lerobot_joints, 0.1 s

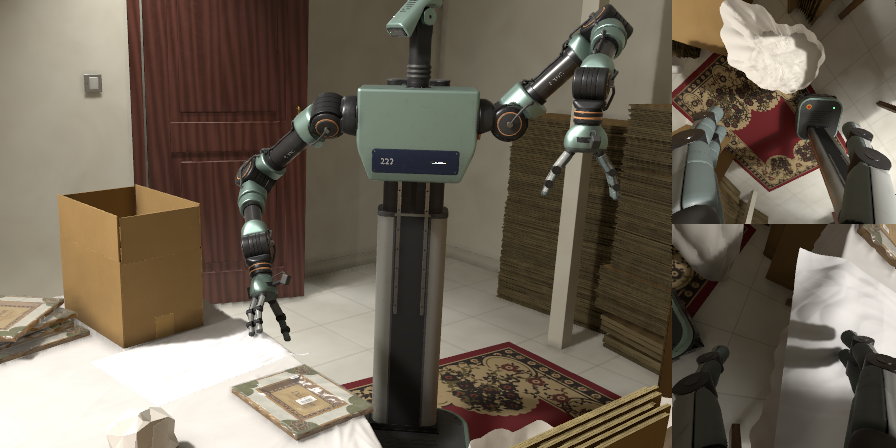R joints -35 46 112 -130 33 -152, 387 -345 -11, 55 29 -78, 81 -40 43, 124, tips 0 -71 146, 12 70 147, -12 70 147. L joints -4 137 119 131 -64 112, 416 357 387, 1 1 -100, -1 -100 -1, 126, tips 0 75 145, 12 -74 147, -12 -74 147. Torso joints 711. Camera 2016 -19 679, -97 -10 -24, -11 99 3
{"right_j1.pos": -35.5, "right_j2.pos": 45.5, "right_j3.pos": 111.5, "right_j4.pos": -130.1, "right_j5.pos": 32.9, "right_j6.pos": -152.5, "right_grip.pos": 99, "right_thumb_x.pos": 0.0, "right_thumb_y.pos": -71.3, "right_thumb_z.pos": 145.8, "right_index_x.pos": 11.5, "right_index_y.pos": 70.0, "right_index_z.pos": 146.7, "right_middle_x.pos": -11.5, "right_middle_y.pos": 70.4, "right_middle_z.pos": 147.0, "left_j1.pos": -4.2, "left_j2.pos": 137.3, "left_j3.pos": 119.5, "left_j4.pos": 131.3, "left_j5.pos": -63.8, "left_j6.pos": 111.5, "left_grip.pos": 100, "left_thumb_x.pos": 0.0, "left_thumb_y.pos": 75.1, "left_thumb_z.pos": 145.4, "left_index_x.pos": 11.5, "left_index_y.pos": -74.1, "left_index_z.pos": 146.5, "left_middle_x.pos": -11.5, "left_middle_y.pos": -74.1, "left_middle_z.pos": 146.5, "t1.pos": 711.3}

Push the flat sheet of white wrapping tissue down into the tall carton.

{"right_j1.pos": -35.0, "right_j2.pos": 45.3, "right_j3.pos": 111.1, "right_j4.pos": -129.8, "right_j5.pos": 32.7, "right_j6.pos": -153.2, "right_grip.pos": 95, "right_thumb_x.pos": 0.0, "right_thumb_y.pos": -66.8, "right_thumb_z.pos": 146.8, "right_index_x.pos": 11.5, "right_index_y.pos": 66.4, "right_index_z.pos": 147.7, "right_middle_x.pos": -11.5, "right_middle_y.pos": 67.5, "right_middle_z.pos": 148.2, "left_j1.pos": -4.2, "left_j2.pos": 137.4, "left_j3.pos": 119.5, "left_j4.pos": 131.3, "left_j5.pos": -63.7, "left_j6.pos": 111.5, "left_grip.pos": 100, "left_thumb_x.pos": 0.0, "left_thumb_y.pos": 75.1, "left_thumb_z.pos": 145.4, "left_index_x.pos": 11.5, "left_index_y.pos": -74.1, "left_index_z.pos": 146.5, "left_middle_x.pos": -11.5, "left_middle_y.pos": -74.1, "left_middle_z.pos": 146.5, "t1.pos": 711.2}
